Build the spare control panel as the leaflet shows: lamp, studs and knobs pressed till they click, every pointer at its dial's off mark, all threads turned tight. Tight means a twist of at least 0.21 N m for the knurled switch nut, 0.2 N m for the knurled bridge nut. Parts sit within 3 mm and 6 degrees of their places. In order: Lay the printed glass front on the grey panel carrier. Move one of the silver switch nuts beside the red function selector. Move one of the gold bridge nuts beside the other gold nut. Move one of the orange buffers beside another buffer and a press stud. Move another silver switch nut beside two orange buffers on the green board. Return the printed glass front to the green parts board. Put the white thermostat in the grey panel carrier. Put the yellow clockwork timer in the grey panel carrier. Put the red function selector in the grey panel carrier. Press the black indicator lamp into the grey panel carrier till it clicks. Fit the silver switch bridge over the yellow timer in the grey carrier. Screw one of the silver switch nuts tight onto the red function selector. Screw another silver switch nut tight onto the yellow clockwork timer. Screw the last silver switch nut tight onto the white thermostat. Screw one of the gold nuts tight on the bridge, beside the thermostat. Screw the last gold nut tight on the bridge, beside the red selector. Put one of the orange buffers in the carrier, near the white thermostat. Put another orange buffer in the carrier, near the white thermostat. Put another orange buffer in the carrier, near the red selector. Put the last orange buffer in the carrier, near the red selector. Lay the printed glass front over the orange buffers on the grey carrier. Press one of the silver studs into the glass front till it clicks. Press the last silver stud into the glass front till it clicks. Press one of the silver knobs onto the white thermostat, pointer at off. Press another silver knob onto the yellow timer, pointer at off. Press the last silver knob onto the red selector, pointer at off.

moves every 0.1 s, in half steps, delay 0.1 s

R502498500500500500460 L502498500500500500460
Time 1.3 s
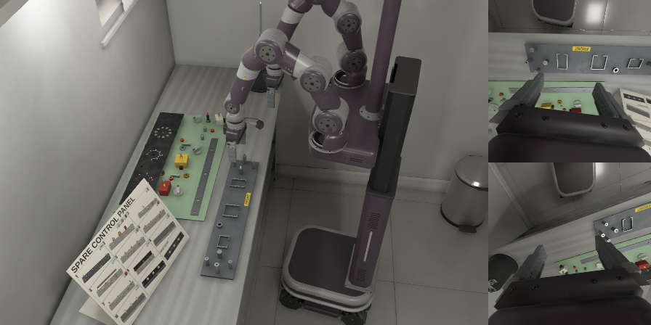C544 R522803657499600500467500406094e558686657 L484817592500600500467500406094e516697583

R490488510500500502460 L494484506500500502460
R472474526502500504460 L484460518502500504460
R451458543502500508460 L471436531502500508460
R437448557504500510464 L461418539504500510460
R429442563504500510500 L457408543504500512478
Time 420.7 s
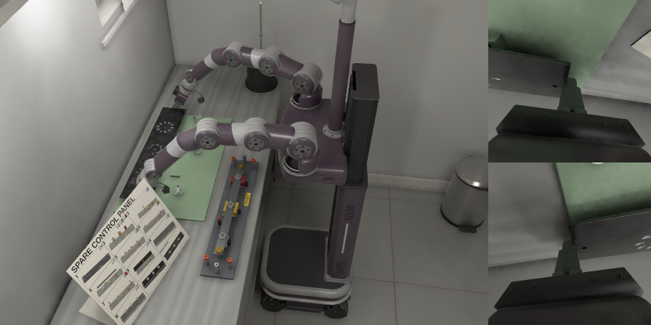C544 R404860725450586511480501402000e485767695 L378862575449586508483499401000e463767569

R500424486 L504424513
R498444487 L504442513
R498468487 L504466513
hold
R500494486
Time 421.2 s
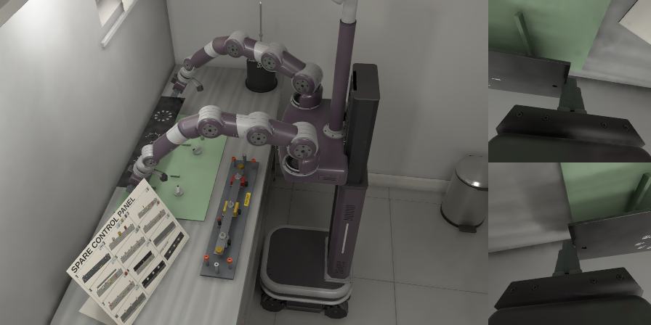C544 R404846725450586511481501402000e487759694 L378849575449586507483498401000e465759570

L504494511
hold
B494501500
B484502500
B473503500
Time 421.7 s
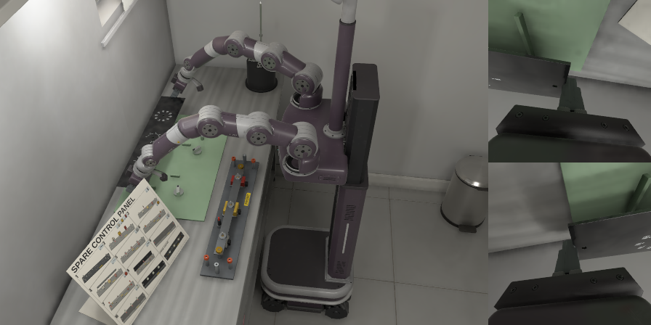C544 R405847725450586511481501402000e490759693 L379849574450586507483498402000e468759569

B462504499
B452505499
B444507499
B439507499
B434508499
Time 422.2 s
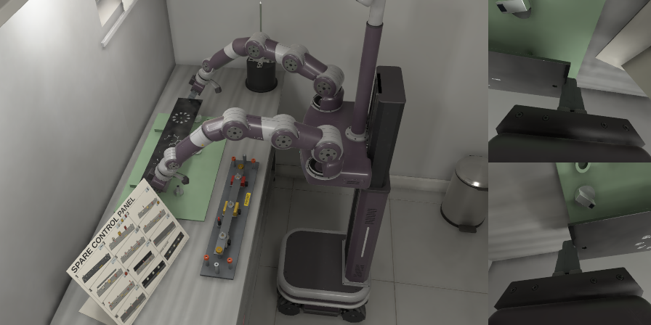C544 R432846719450586511480501402000e515759687 L405848568449586508483498402000e492758563

B431508499
B431508499
B433508499
B436507499
B442507499
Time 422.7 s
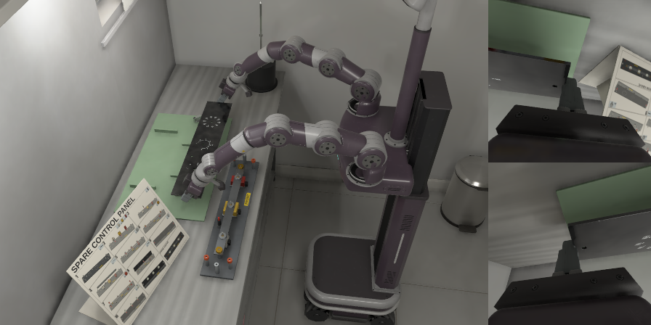C544 R466846710450586511480501402000e549759678 L439848559449586508482498402000e526759554

B450506499
B459505499
B469503500
B480502500
hold
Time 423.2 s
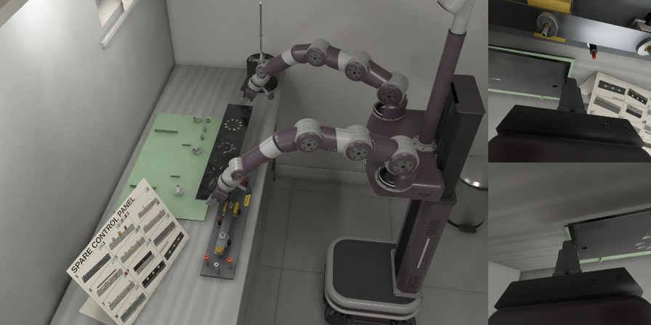C544 R486846705450586511480501402000e568760673 L458848554449586508482499402000e545759549

hold
B500502500
B499503500
B499504500
B499505500
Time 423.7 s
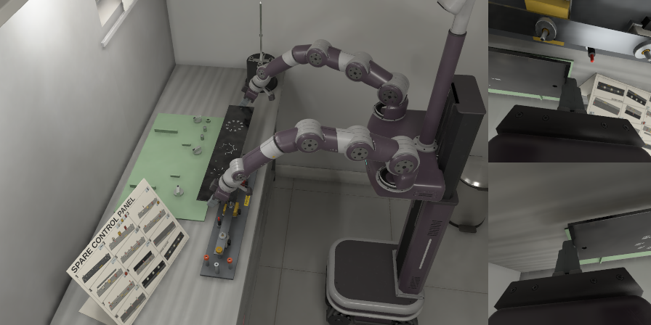C544 R486846704450586512480501402000e569759672 L458849554449586508482498402000e546759548

B498507500
B498507500
B497508500
B497509499
B497510499
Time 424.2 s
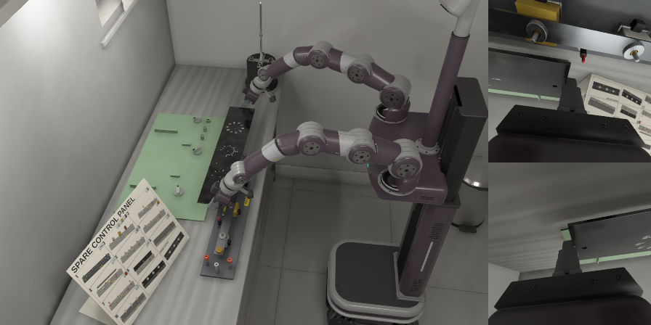C544 R486846700450586511480501402000e569759668 L459849550449586508482498402000e546759544

B497510500
B497510500
B497510500
B497511499
B497511499
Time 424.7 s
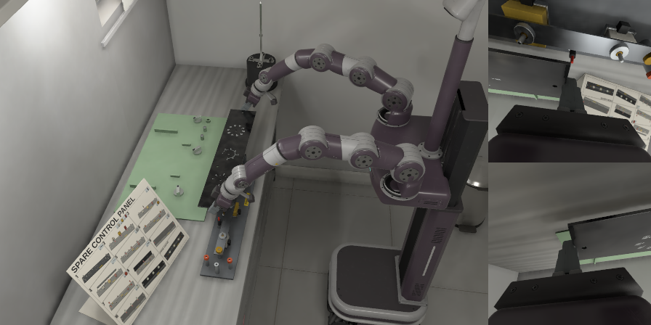C544 R487846695450586512479501402000e570759663 L459849544449586508482498402000e547759538

B497510500
B497510500
B497509500
B497509500
B497508500
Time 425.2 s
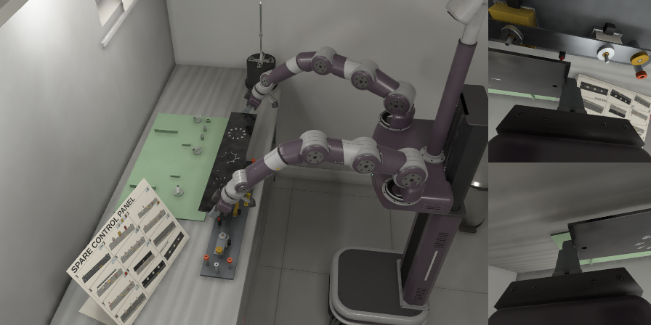C544 R488846690450586512479501402000e571759658 L460849539449586508482498402000e548759533

B498507499
B498506499
B499505500
B499504500
hold
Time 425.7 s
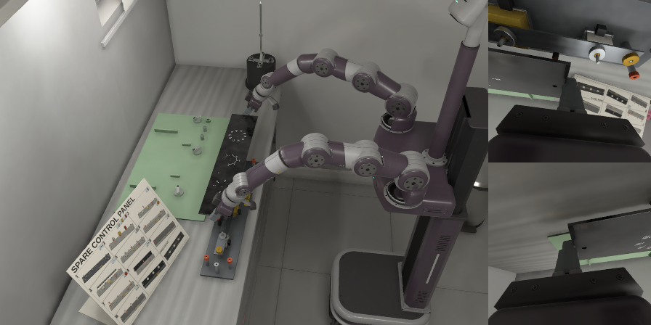C544 R489846687450586512479501402000e571759655 L461849536449586508482498402000e548759530

B499501500
hold
B500502500
B500503500
B499504500
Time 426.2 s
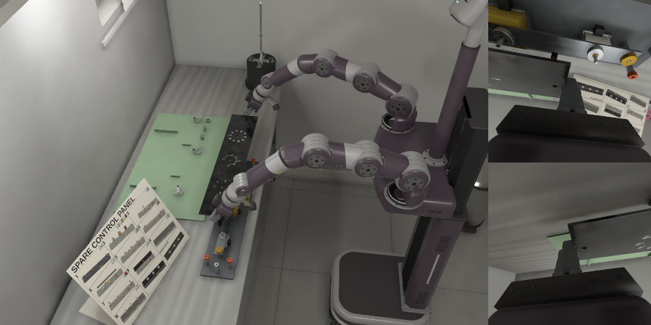C544 R489846686450586512479501402000e572759654 L461848536449586508482498402000e548759529

B498504500
B498505500
B498507500
B498508499
B497508499
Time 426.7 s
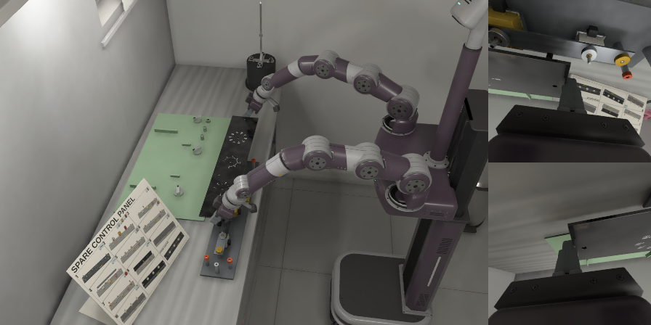C544 R490846683450586512479501402000e572759651 L461848533449586508481498402000e549759526

B497509500
B497510500
B497510500
B497510499
B497511499
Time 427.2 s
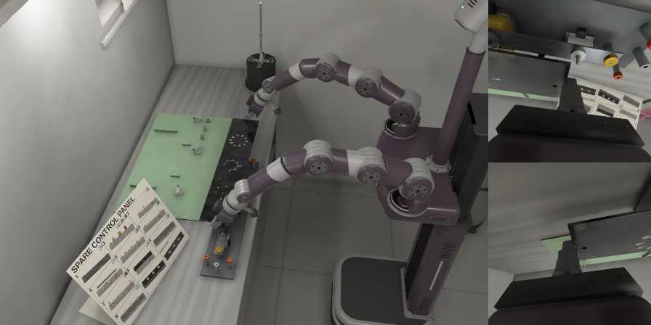C544 R490846678450586512479501402000e573759645 L462849527449586508481498402000e549759521

B497511500
B497510500
B497510500
B497510499
B497509500
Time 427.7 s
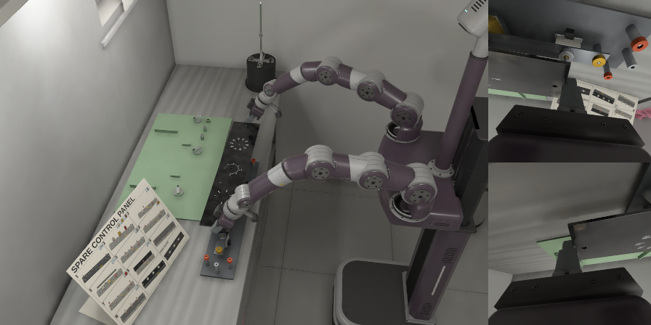C544 R491846673450586512479501402000e574759640 L463849522449586508481498402000e550759516

B497508500
B498508500
B498507499
B498506500
B499504500
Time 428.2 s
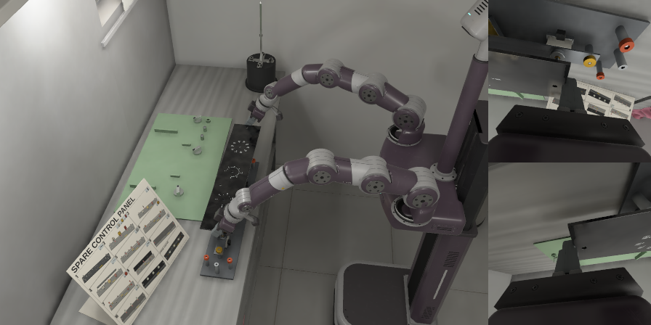C544 R492846669450586512479501402000e574759636 L463849518450586508481498402000e551759512

B499503500
hold
B500501500
B500501500
B499503500
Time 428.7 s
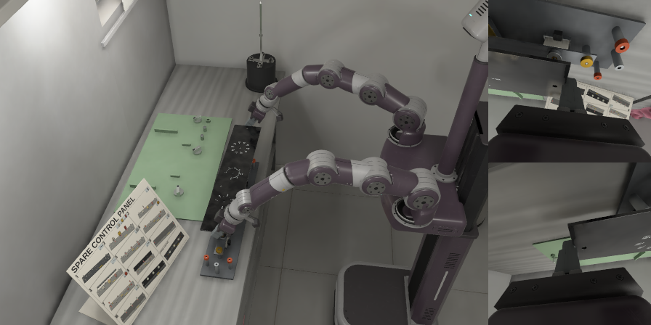C544 R492846668450586512479501402000e575759635 L463849517449586508481498402000e551759511

B498505500
B498506499
B498508499
B498509500
B497510500
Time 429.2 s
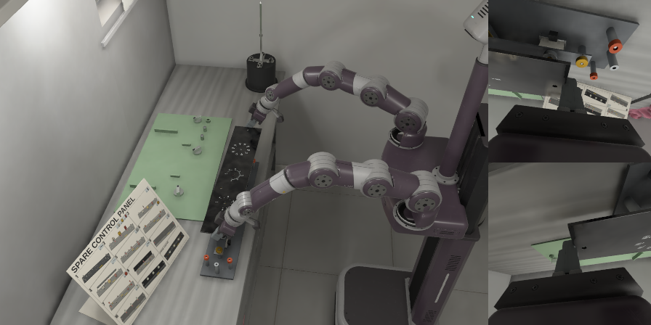C544 R493846664450586512479501402000e575759632 L464848514449586508481498402000e551759507

B497510500
B497509500
B497509500
B497508499
B498507499
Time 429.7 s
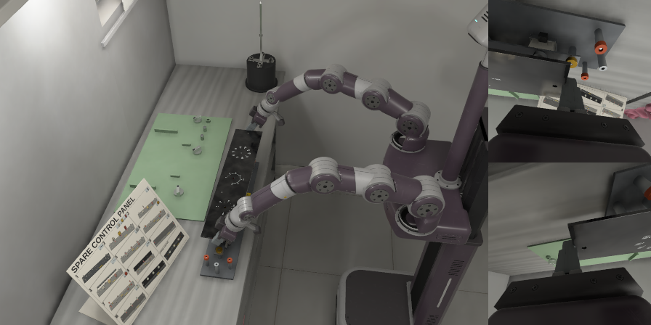C544 R494846659450586512479501402000e576759627 L464849509449586509481498402000e552759502

B499505500
hold
hold
hold
hold
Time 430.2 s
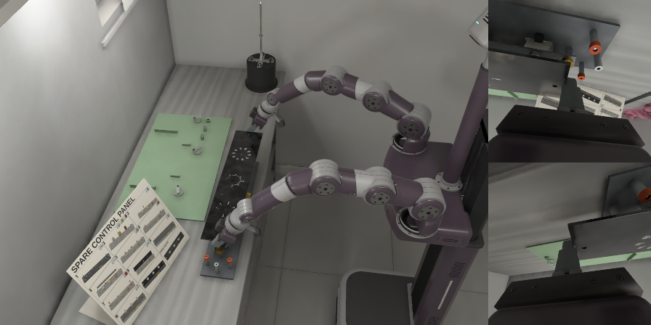C544 R493846658450586512479501402000e576759625 L464849508450586508481498402000e552759501

hold
hold
R494492463 L500494488
R487490437 L494492463
R483490414 L489492440
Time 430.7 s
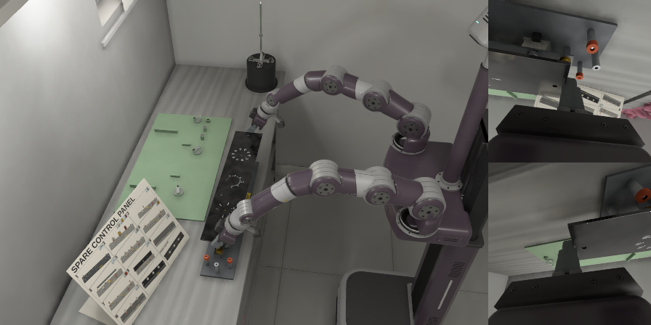C544 R492846654450586512478501402000e575758623 L463848504450586508481498402000e551760498

R480492408 L488494431
R483494416498496500500 L491496440
R488494435 L494496459
R494494459 L498492484
hold
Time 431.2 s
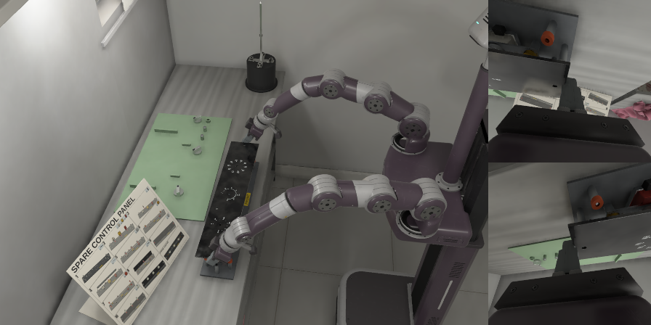C544 R489845638450585512479502402000e573756615 L461849488450586509481499402000e551764490

hold
hold
hold
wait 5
L504494513
R506498485 L512496512
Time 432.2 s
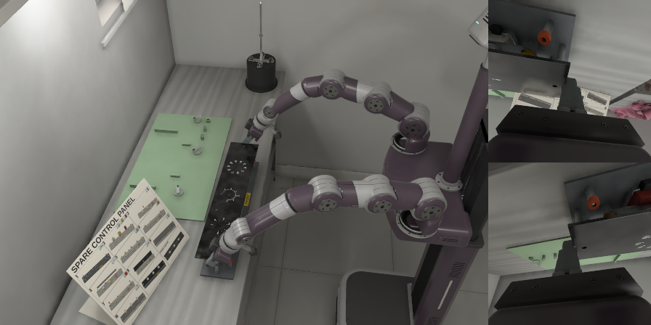C544 R489845638450586512479502402000e573756614 L461849488450586508481498402000e551764490

R513502482 L518500513
R513506480 L518506513
R507512483 L512514516
R501518482 L505518517
R498518484 L503520519504502501500
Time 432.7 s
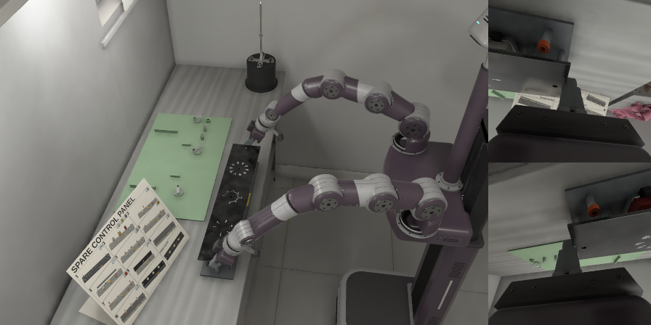C544 R491849638450585512479502402000e573757614 L463852488450586508481498402000e551764490

R498514484 L505516517
R501512482 L505510517
R503508482 L505506517
R501504482 L505504519
hold
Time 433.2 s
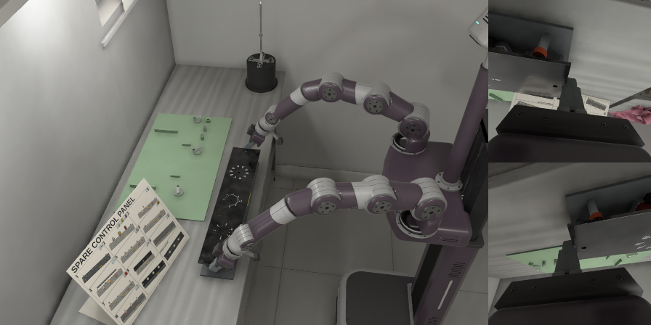C544 R491853638450585513479502402000e572759615 L463856487449586508482498402000e550767490

L505498519
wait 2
R498498484 L507498519
R498502484 L507502519
R501506482 L505506519
R501508482 L505512519504502499500
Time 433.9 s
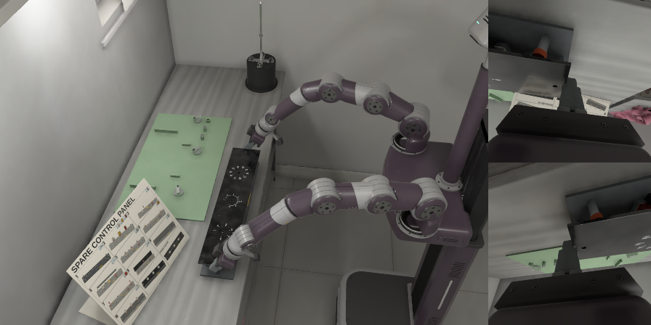C544 R490853638449585513479502402000e572760615 L463856488449586508482498402000e550767490

R501512482 L507516519
R500500500500500500500 L502498500500500500500
hold
hold
hold
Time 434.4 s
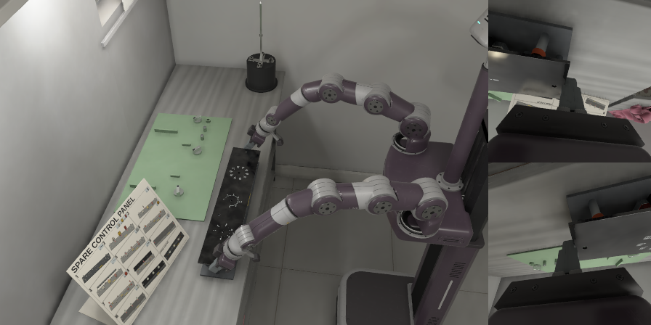C544 R490854638449585513479503402000e572760615 L462857487448585507482497402000e550768490

hold
hold
R503496492 L505494509
R502496488 L506494513
R500496486
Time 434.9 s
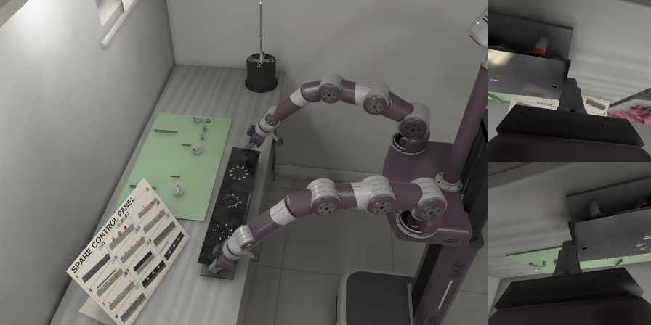C544 R490854638449585513479503402000e572760614 L462856487448585507483497402000e550767490

R500496486 L506496515
R500496484 L505496517
R500494484
R500492484 L507490517
R498488486 L507486517
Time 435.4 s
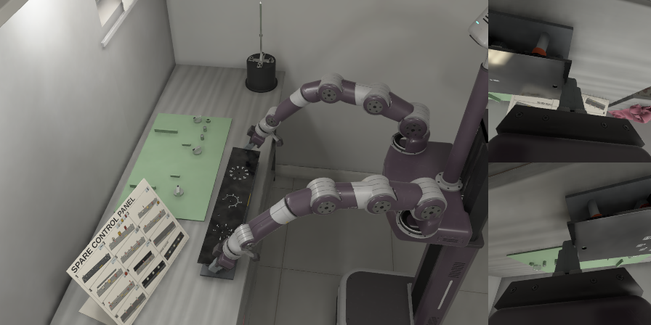C544 R490853638449585514478503402000e572760614 L462856487448585506483496402000e550767490

R496488485 L507486517
R494488485 L509490518
R492492485 L509492518
R492494485
hold
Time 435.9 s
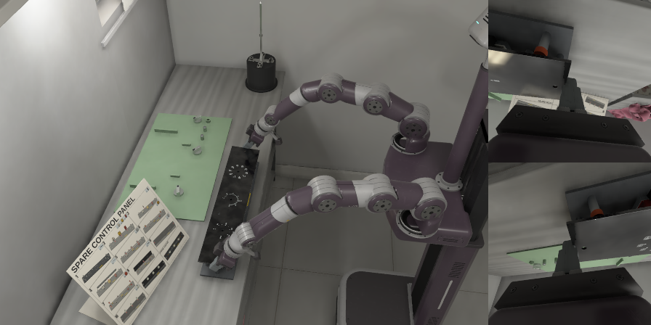C544 R489852638449585514478504402000e571760614 L463855487448585506483496401000e551765490

hold
R499494482
hold
hold
hold
L507496519
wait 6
R500496484 L507498517
R500500484 L507500517
R499502482 L507504519
